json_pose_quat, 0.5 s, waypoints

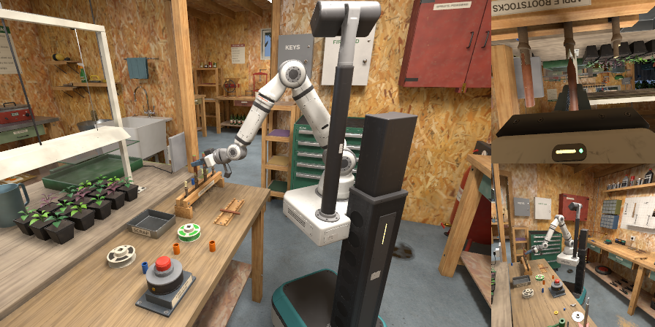R 376 542 992, 65 68 -35, -73 69 0, 14. Base. Camera -722 744 1401, 87 -36 -35, -38 -92 -1
{"arm": {"position": [0.376, 0.542, 0.992], "rotation": [0.525, -0.326, 0.754, 0.224], "gripper": 0.014}, "base": [0.000, 0.000, 0.000]}

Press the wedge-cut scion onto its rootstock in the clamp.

{"arm": {"position": [0.376, 0.542, 0.979], "gripper": 0.000}, "base": [-0.001, 0.000, 0.000]}
